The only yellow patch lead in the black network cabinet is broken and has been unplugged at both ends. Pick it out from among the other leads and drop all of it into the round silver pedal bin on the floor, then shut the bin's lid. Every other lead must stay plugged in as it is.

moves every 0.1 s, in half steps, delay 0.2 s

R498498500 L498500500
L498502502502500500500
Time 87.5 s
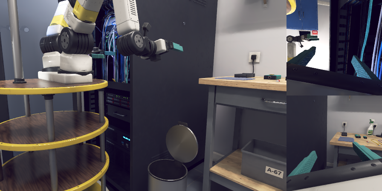C510 R531489471561507579577472442110e468401436 L444486574585507448552480583110e370396597

L495506503506500501492
L492514509512500502500
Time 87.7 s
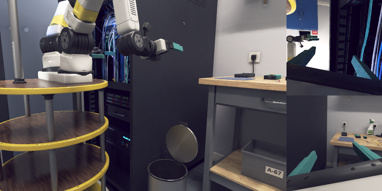C510 R531489471561507579577472442110e468401436 L444486574585507448552480583110e370396597

L491522515518500501492
L488532518524500503500
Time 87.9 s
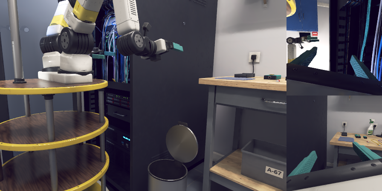C510 R531489471561507579577472443110e468401436 L444487575585509448553478582102e370396597

L486538522529500506491
L485542526533500506500
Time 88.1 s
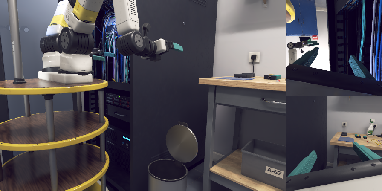C510 R531489471561507579577472442110e468401436 L443490577585514449553472580094e370396596

L487542526533502506492
L487542526533502506500
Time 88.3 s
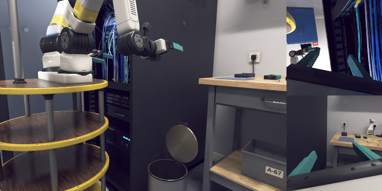C510 R531489471561507579577472443110e468401436 L442495580585522451553464577085e369396596

L485542528533500506491
L485542528533500506500
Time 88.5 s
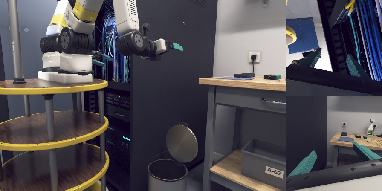C510 R531489471561507579577472442110e468401436 L441500583584529454555456571077e369395596

L485540526533500506492
L485540528531500506500
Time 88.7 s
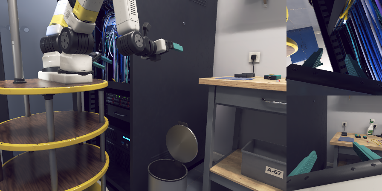C510 R531489471561507579577472442110e468401436 L439504586583537458556448565068e369395595

L485540528531500506493
L487540526531500506500
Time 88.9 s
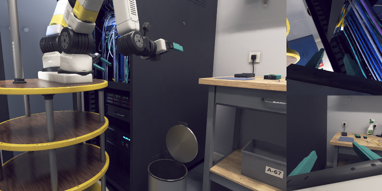C510 R531489471561507579577472442110e468401436 L438509589582543463557442558060e369395595

L487536524529500506496
L488528522524500504500
